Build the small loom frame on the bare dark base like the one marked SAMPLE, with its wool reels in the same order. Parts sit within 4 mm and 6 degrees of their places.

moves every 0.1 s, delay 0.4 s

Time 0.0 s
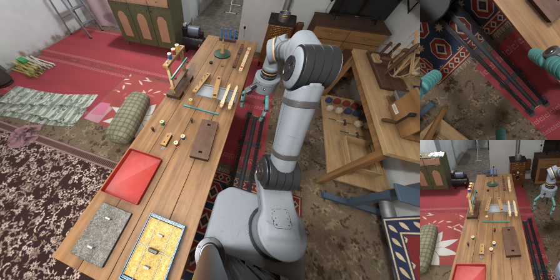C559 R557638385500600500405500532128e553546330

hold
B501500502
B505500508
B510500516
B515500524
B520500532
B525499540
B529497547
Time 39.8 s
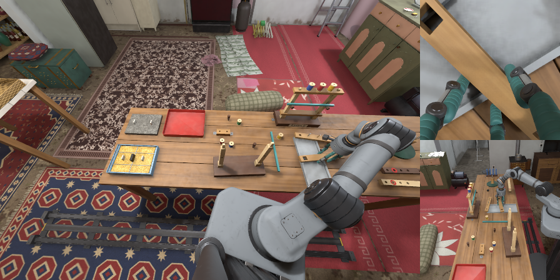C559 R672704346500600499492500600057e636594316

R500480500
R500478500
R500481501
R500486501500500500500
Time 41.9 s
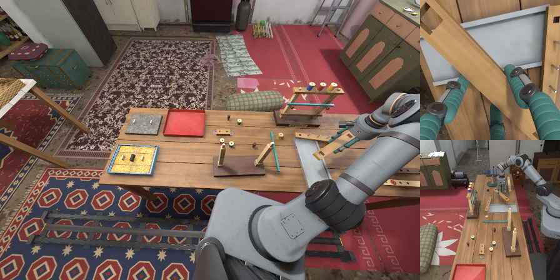C559 R663662345500600500449500586057e624563309

R467472498500481501500e479483486
R466473498500481501500e479484486
R465474497499481501500e478485487
R463476498499481501500
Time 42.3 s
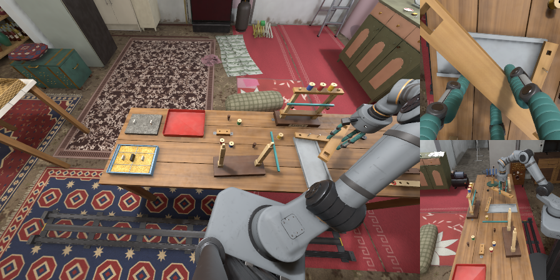C559 R652648344501600500427501569057e614552304

R462478498499481501500
R461479497500481501500
R461480497500481500500
R460481497499481500500
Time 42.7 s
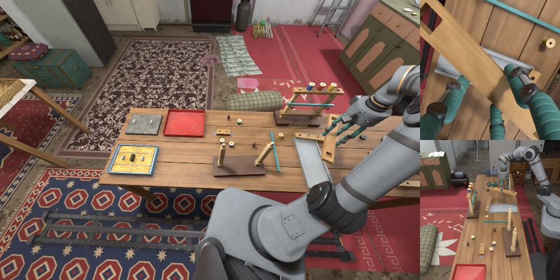C559 R637636344501600500411500545057e604545298

R460483498499482501500
R459485498499482501500
R459486497499481501500
R460487497499481501500
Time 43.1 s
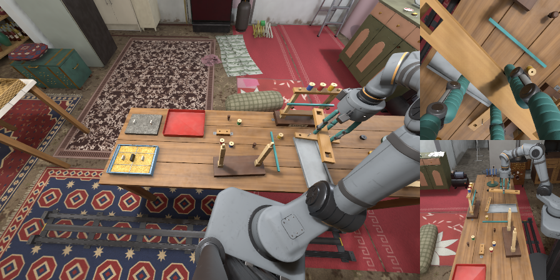C559 R621627342501600501402501518057e594539291

R460489498500481501500
R460491497500481501500
R461492497500481501500
R462494497499482500500
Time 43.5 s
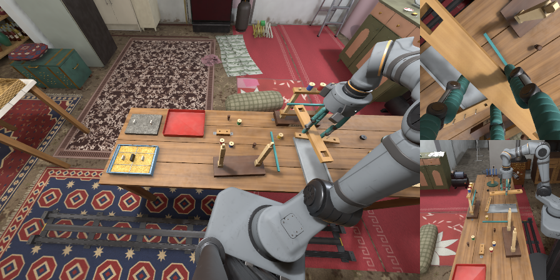C559 R604620341501600500401501490057e586537285

R462495498499482500500
R463497498500481501500
R465498497500481501500
R466499497500481501500
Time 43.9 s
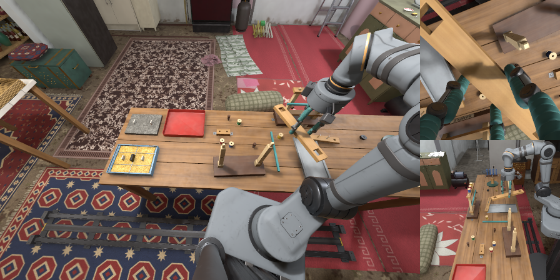C559 R586616340500600500408500462057e581535281

R467501498499481501500
R469504498499481501500
R471505498500482500500
R473506498500482500500
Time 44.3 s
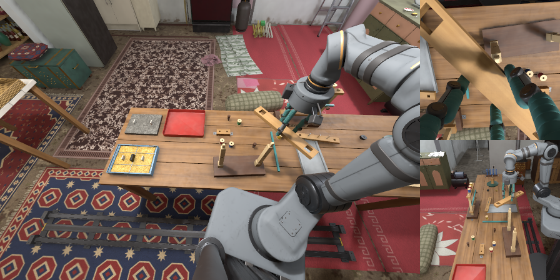C559 R571615339501600500422501437057e577535280

R475507498500481501500
R478510498500481501500
R480511498500481501500
R483513498500481501500
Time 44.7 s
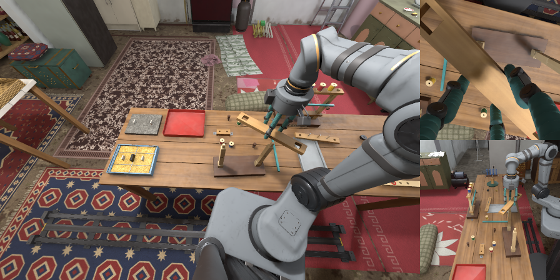C559 R557616338501600500443500418057e574535282

R485514499500482500500
R488516499500483500500
R491518500500484500500
R495517500500487501500
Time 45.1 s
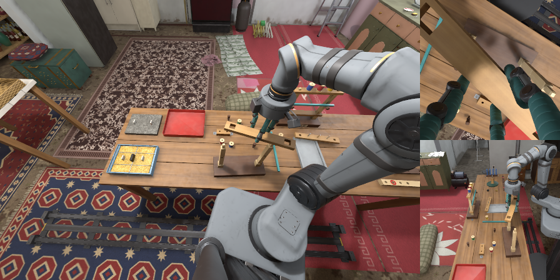C559 R547620337500600500468500405057e572535285

R497513499500491501500
R499507499
R499502499500499500500
hold
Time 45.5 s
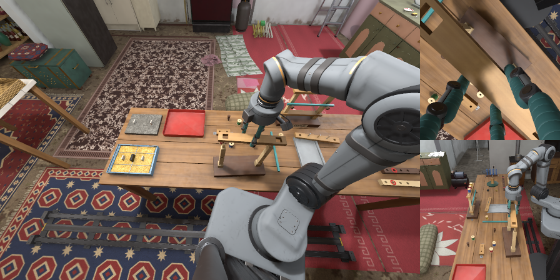C559 R542627337501600500495500400057e569535289

hold
R501506502
R501512502
R500516501
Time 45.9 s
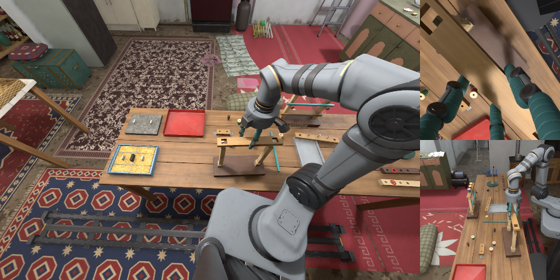C559 R541631337500600500503500400057e568536290

R500517500500499500500
R500517500
R500517500
R500517500
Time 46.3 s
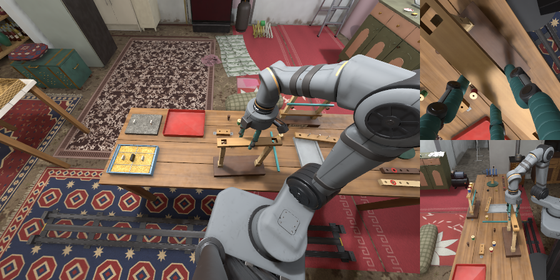C559 R541634337500600500503500400057e568536291

R500517500
R500521500
R500526500
R500535500
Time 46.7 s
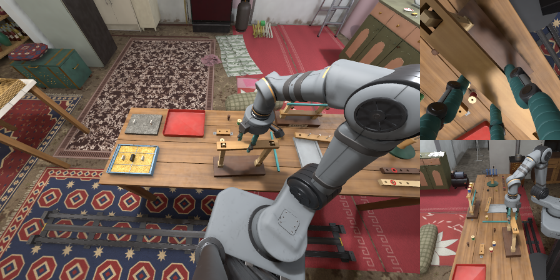C559 R541642338500600499504499400057e566537295

R500542500e487514524
R500546500e485521528
R500546500500500500500
R500544500
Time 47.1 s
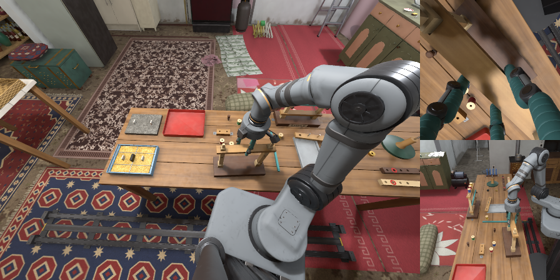C559 R541651338500600499504499400057e563538300

R500541500
R500531500
R500523500
R500518500
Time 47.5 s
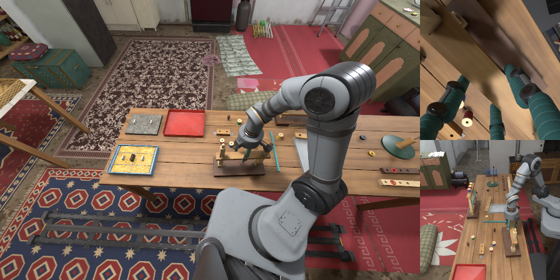C559 R541671338501600499504499400057e556547312

R500514500
R500508500
hold
hold
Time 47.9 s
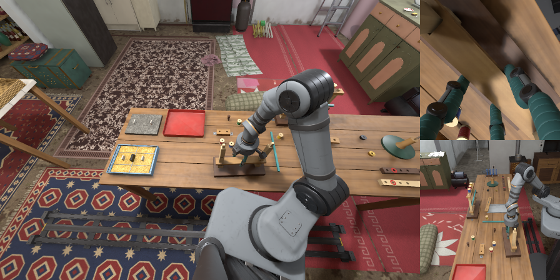C559 R541686337501600499504499400057e550556321

hold
R500501500500500500522
hold
hold
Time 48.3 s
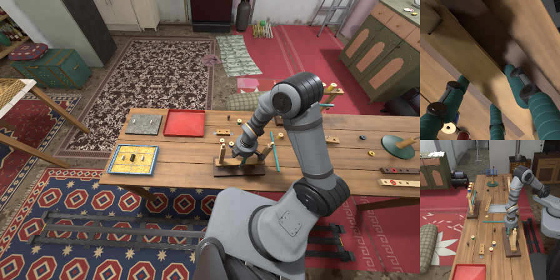C559 R541689338500600499504499400057e549559323

hold
hold
hold
R500493500
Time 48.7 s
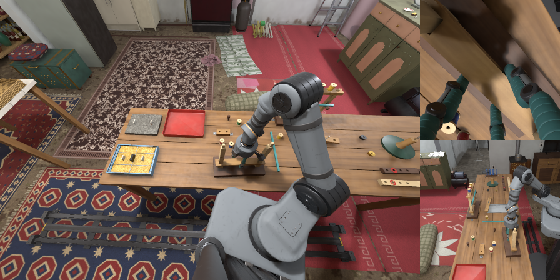C559 R541690338501600500504500400061e549559323

R500482500
R500471501500500500460
R500462502500500500460
R499458508501501500460
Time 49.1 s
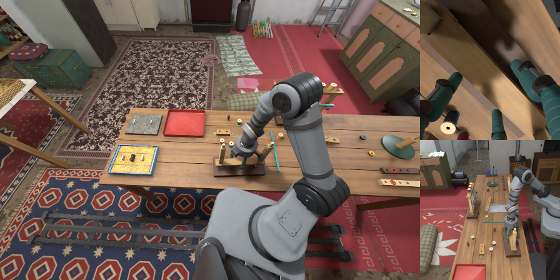C559 R541690338500600500504499400079e549559323

R498456519503501499500
R497462533504501499500
R495472545504502500500
R494484552503502500500
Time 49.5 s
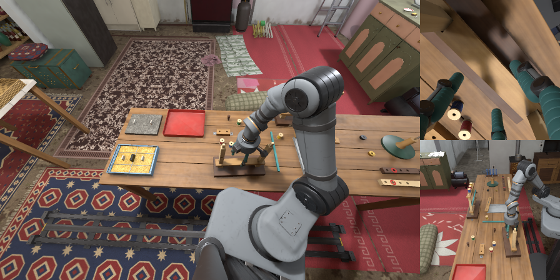C559 R541678338500600500504500400073e553551317

R495493555503501499500
R494499555504501499500
R494504556505501500500
R495509556504501500500
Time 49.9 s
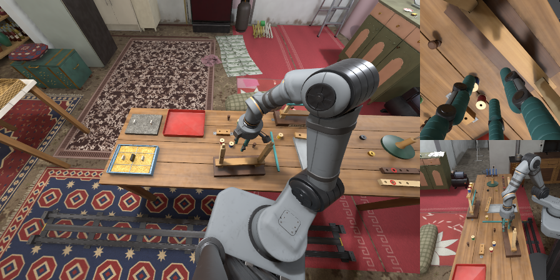C559 R539662351500600505501505400039e558544312

R495512555504501500500
R494515554505501500500
R494518553505501500500
R495521552505501500500
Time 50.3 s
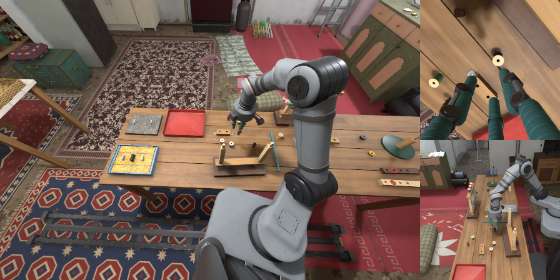C559 R537661374501600509500509400038e554550325

R495524551505501500500
R496528548505501500500
R496531543505501500500
R497531535506501500500
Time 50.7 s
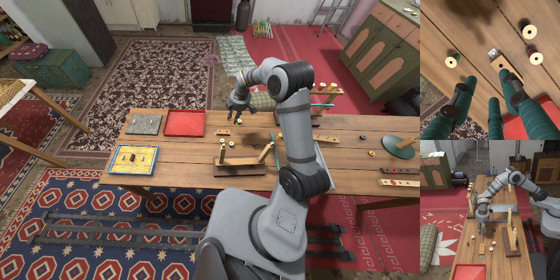C559 R535667397501599513498513401038e549562340

R497527523505501500500
R499519512
R500509505503500500500
R500502502502500500500
